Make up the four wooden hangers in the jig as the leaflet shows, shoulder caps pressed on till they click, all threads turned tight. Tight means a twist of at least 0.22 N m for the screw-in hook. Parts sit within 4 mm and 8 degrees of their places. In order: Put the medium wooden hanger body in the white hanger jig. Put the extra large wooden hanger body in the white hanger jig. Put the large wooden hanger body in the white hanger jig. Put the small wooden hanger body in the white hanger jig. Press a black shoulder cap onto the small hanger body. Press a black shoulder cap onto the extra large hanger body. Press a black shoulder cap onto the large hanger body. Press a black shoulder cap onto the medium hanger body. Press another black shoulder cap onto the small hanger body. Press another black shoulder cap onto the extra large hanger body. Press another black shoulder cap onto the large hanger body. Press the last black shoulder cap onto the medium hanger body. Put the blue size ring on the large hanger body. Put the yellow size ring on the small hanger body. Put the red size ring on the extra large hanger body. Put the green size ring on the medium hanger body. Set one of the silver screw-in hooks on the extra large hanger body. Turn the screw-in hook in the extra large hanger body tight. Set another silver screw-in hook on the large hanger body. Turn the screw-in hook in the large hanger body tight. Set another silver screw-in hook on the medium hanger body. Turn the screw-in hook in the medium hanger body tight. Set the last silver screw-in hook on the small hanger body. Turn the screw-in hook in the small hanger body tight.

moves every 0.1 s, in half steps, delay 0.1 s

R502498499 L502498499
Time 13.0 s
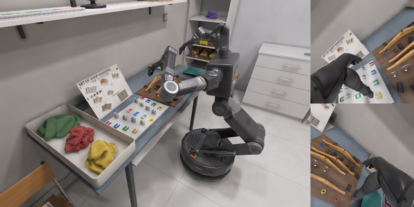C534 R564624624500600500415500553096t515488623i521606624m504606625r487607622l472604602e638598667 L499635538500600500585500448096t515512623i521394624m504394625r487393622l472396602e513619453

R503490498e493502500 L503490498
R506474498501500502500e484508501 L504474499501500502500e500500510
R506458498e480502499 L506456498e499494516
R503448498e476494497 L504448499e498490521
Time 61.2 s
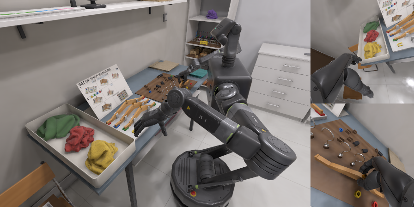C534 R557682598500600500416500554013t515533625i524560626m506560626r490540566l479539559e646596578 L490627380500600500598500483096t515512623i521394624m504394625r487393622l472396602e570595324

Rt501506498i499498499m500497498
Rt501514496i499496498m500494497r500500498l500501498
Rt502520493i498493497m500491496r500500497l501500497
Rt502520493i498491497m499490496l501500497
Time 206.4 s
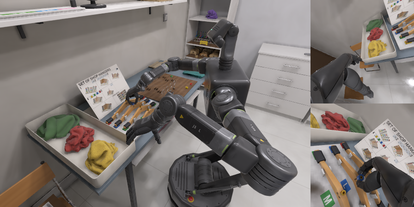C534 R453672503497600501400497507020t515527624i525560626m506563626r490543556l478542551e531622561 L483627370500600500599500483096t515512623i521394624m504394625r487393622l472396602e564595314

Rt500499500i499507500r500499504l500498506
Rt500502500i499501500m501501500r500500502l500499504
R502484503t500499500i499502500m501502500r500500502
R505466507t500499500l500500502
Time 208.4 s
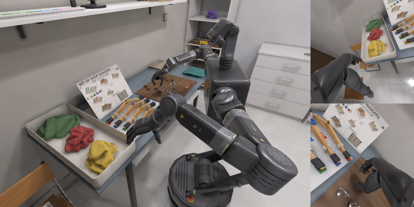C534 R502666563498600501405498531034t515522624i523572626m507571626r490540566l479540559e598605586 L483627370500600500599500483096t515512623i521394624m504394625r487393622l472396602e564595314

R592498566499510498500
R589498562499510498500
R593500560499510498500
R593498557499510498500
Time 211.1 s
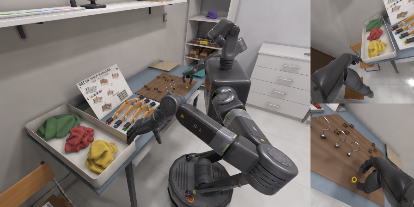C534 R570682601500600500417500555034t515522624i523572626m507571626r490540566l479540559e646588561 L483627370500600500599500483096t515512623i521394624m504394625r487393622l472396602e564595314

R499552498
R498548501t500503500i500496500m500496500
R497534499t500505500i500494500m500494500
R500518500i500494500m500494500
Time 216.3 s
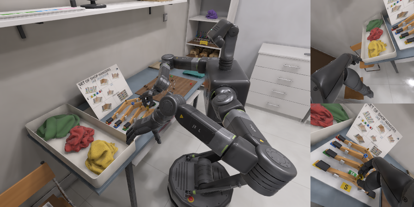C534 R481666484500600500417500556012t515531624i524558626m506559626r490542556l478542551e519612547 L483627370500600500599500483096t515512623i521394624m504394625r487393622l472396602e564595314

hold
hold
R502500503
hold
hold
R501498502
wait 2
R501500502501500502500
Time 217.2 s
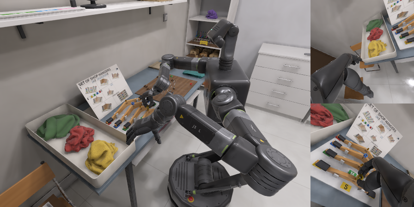C534 R482666484500600500417500556012t515531624i524558626m506559626r490542556l478542551e519612548 L483627370500600500599500483096t515512623i521394624m504394625r487393622l472396602e564595314

R501506502502500503500
R502510503503500505500
R502510503503500505500
R501510502
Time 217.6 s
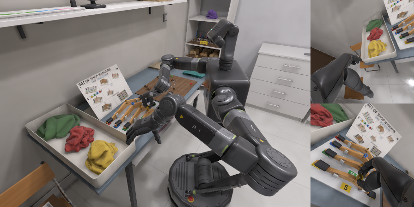C534 R482667484498600501417497556012t515531624i524558626m506559626r490542556l478542551e519613547 L483627370500600500599500483096t515512623i521394624m504394625r487393622l472396602e564595314

R501510502
R499510503
R501510502
R501512502
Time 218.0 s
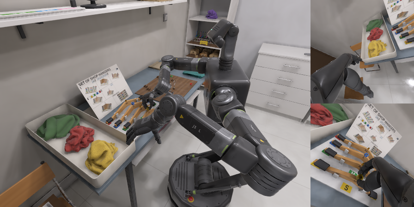C534 R481670484497600502417496556012t515531624i524558626m506559626r490542556l478542551e519614547 L483627370500600500599500483096t515512623i521394624m504394625r487393622l472396602e564595314

R501510502
R501510502
R501508502
hold
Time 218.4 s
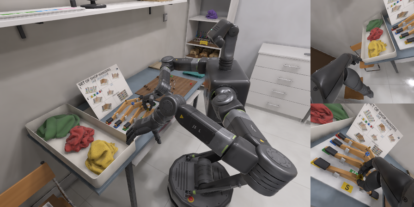C534 R482672484497600502417496556012t515531624i524558626m506559626r490542556l478542551e519616547 L483627370500600500599500483096t515512623i521394624m504394625r487393622l472396602e564595314

hold
R501500502t501511497i499493498m500495498
R501498502t500501500i500499500m500499500
Rt500499500i500501500m500501500
Rt500499500i499502500m500502500
Rt500498500i499502500m500502500
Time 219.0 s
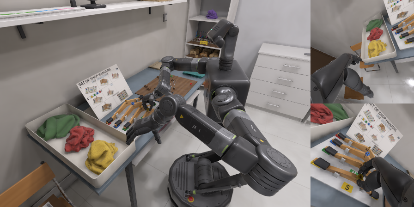C534 R482672484497600502417496556015t515529625i524559626m506559626r490542556l478542551e519616547 L483627370500600500599500483096t515512623i521394624m504394625r487393622l472396602e564595314

Rt500498500i500502500m500503500
Rt500492499i500510499m500511499r500499502l500499502
Rt500493500m500510499r500498506l501497503
Rt500497500i500507500m500506500l500498505
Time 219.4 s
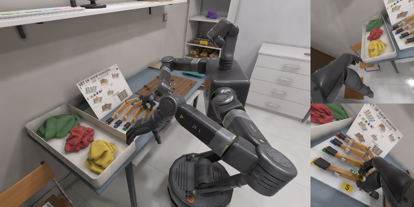C534 R482672484497600502417497556023t515526624i524563626m506564626r490542557l478541551e519616547 L483627370500600500599500483096t515512623i521394624m504394625r487393622l472396602e564595314

R499496503l500499503
R501480504t500501500i500501500m500501500r500500502l500500502
R501464512r500500502l501500502
R506468544r500500502e523476540
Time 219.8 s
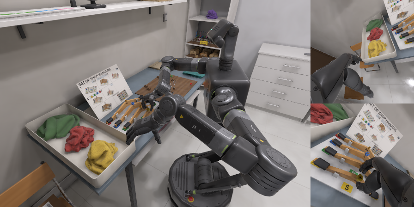C534 R482671485497600502417497556033t515523624i524571626m506571626r490540562l478539556e519615547 L483627370500600500599500483096t515512623i521394624m504394625r487393622l472396602e564595314

R514486583r500500502l500500502e549478571
R516496608r500500502l500500502e571484592
R519498616r500500502e584490590
R520498613e591486586
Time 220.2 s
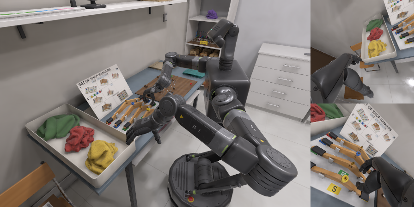C534 R483667499497600502417496556034t515523624i524571625m506572625r490540565l478539558e528611560 L483627370500600500599500483096t515512623i521394624m504394625r487393622l472396602e564595314

R521496612
R525498609499500498500
R526496611
R529498612
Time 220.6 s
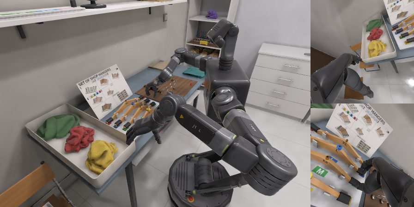C534 R488667522498600501417497556034t515523624i524571625m506572625r490540566l479539559e548609576 L483627370500600500599500483096t515512623i521394624m504394625r487393622l472396602e564595314

R533498608e615484540
R538498608
R542496607
R547498604
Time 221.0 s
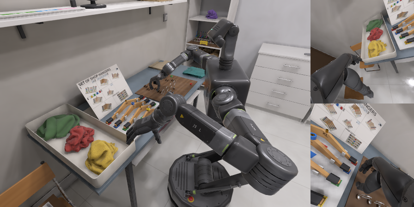C534 R495666545498600501417498556034t515523624i524571625m506572625r490540566l479539559e573606585 L483627370500600500599500483096t515512623i521394624m504394625r487393622l472396602e564594314

R552498600
R557498597501500497500
R562498593
R569498589
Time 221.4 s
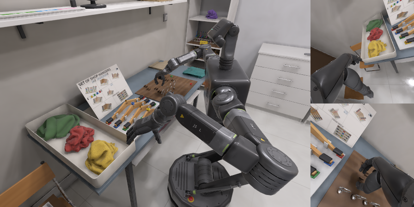C534 R506666566498600501417498556034t515523624i524571625m506572625r490540566l479539559e597605586 L483627370500600500599500483096t515512623i521394624m504394625r487393622l472396602e564594314

R574498585e607496472
R578496582e603496466
R582496577e596494460
R585498570e587490457
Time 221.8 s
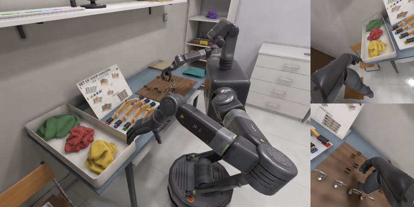C534 R521666584499600501417498556034t515523624i524571625m506572625r490540566l479539559e619603581 L483627370500600500599500483096t515512623i521394624m504394625r487393622l472396602e564595314

R588500568499500498500e580488454
R590498564e574484452
R593498560e564482451
R596498558e558482450
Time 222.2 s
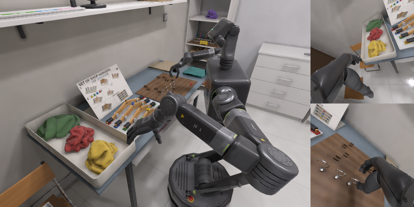C534 R540665598499600500417499556034t515523624i524571625m506572625r490540566l479539559e636601571 L483627370500600500599500483096t515512623i521394624m504394625r487393622l472396602e564594314

R599498555e555486450
R599504551e547492453
R597512549501500497500e539500458
R595524546e533514463
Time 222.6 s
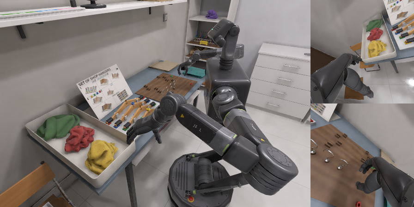C534 R561665610499600500417499556034t515523624i524571625m506572625r490540566l479539559e648598561 L483627370500600500599500483096t515512623i521394624m504394625r487393622l472396602e564595314

R591536544
R573552535499500498500
R550560524
R528554512
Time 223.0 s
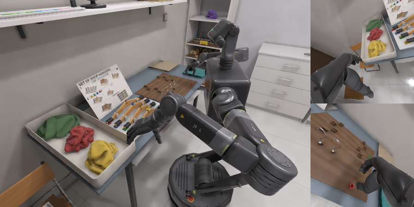C534 R579673619500600500417500556034t515523624i524571625m506572625r490540566l479539559e653602555 L483627370500600500599500483096t515512623i521394624m504394625r487393622l472396602e564595314

R511542505
R501522502
hold
hold
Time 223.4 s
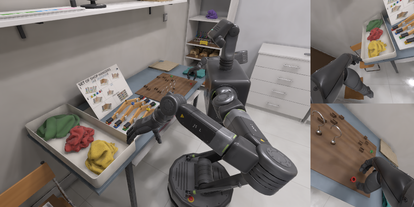C534 R583682621500600500417500556034t515523624i524571625m506572625r490540566l479539559e653606555 L483627370500600500599500483096t515512623i521394624m504394625r487393622l472396602e564595314

hold
hold
R496500498
R495498496
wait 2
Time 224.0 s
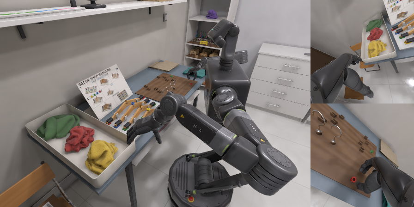C534 R583682620500600500417500556034t515523624i524571625m506572625r490540566l479539559e653606555 L483627370500600500599500483096t515512623i521394624m504394625r487393622l472396602e564595314

hold
R499520498
R499542498
R499552498
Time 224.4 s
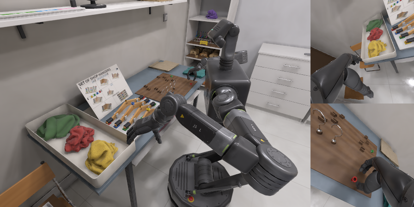C534 R583685620500600500417500556034t515523624i524571625m506572625r490540566l479539559e653607556 L483627370500600500599500483096t515512623i521394624m504394625r487393622l472396602e564595314

R499548498t500502500i500498500m500497500
R499534498t500505500i500495500m500495500
R497518499m500495500
Rt500504500i500495500m500495500
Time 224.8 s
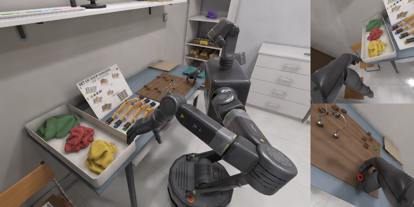C534 R583694620500600500417500556027t515526624i524568625m506568625r490540566l479539559e651611557 L483627370500600500599500483096t515512623i521394624m504394625r487393622l472396602e564595314

Rt500504500i500495500m500495500
Rt500504500i500495500m500495500
Rt500504500i500495500m500495500
Rt500504500i500495500m500497500
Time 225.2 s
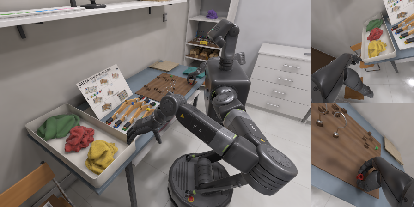C534 R583694620500600500417500556017t515530624i524562625m506563626r490540566l479539559e651611558 L483627370500600500599500483096t515512623i521394624m504394625r487393622l472396602e564595314

Rt500499500i500495500m500500499
Rt500505498i500498499m500497498
Rt501514496i499496498m500493497r500500497l500500498
Rt502517495i499496498l501500497
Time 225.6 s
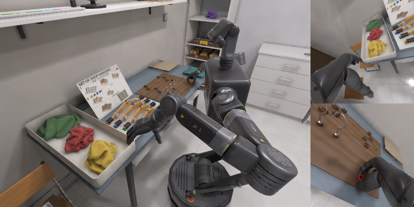C534 R583694620500600500417500556015t515531624i524559625m507561625r490540565l478539559e651611558 L483627370500600500599500483096t515512623i521394624m504394625r487393622l472396602e564595314

R498488501t501515496i499495498m499493498r500500497
R497466499i499494498m499492497r500500497l501501497
R495440496i499493498r500500497e514478485
R489418491r500500497l500500498
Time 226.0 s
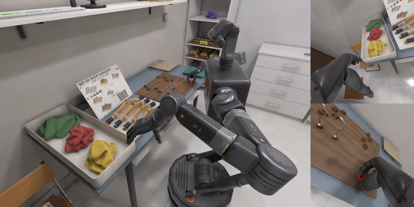C534 R583690620500600500417500556014t515532624i524560625m506561625r490540562l479540555e651609557 L483627370500600500599500483096t515512623i521394624m504394625r487393622l472396602e564595314

R476406483t501514496r500500497l500500498
R457410469t501516495i498493497m500491496l500501498
R440424456t502518494i498492497m500490496r500501498l500501498
R426442446t502519494r500501498e491466508
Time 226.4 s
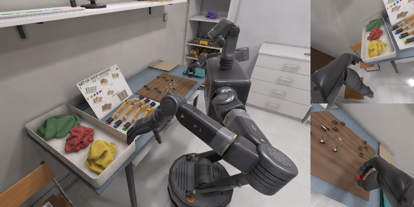C534 R577672615500600500417500556013t515532624i524559625m507561625r490540559l479540553e653601555 L483627370500600500599500483096t515512623i521394624m504394625r487393622l472396602e564595314

R417464440l500501499e485482517
R412478437m499490495r500501499l500501499e477492526
R411490435e469502533
R408496434e461514542
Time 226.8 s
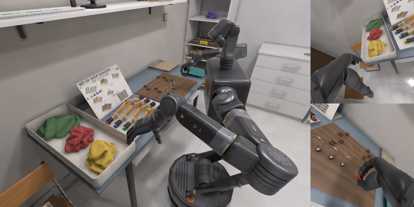C534 R560665603501600500417500556013t515532624i524559625m507561625r490541557l478542551e650595559 L483627370500600500599500483096t515512623i521394624m504394625r487393622l472396602e564595314

R408498434m499490496r499501499e453520547
R410498433498500501500e445522550
R410498433e434522553
R410498433
